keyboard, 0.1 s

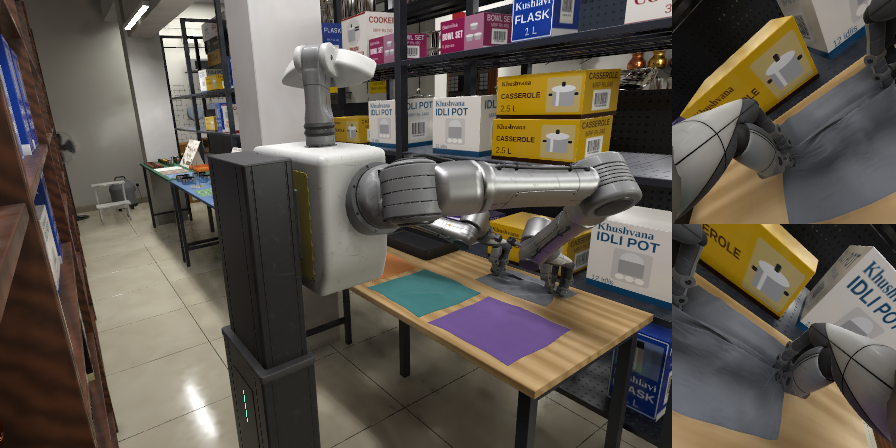R 608 579 1155, 1 100 0, 86 -1 52, 0, tips 19 51 131, 28 62 136, 6 63 137, -12 55 131. L 512 579 1316, 2 100 1, -84 2 -54, 0, tips 16 -37 134, 25 -51 135, 6 -53 136, -11 -51 131. Base. Camera 597, -2 28 96, 100 6 0

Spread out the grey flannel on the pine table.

R> r3 ring 0 -1 0 L> r4
